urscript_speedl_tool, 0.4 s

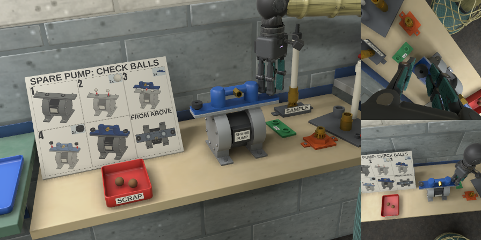R 231 416 1013, 0 100 -1, -70 0 -71, 37. Camera 1406, -3 45 89, 100 8 0

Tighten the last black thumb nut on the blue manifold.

speedl(in_tool([0.000, 0.001, 0.000, 0.00, 0.00, -0.02]), a=5)
rq_move(211)
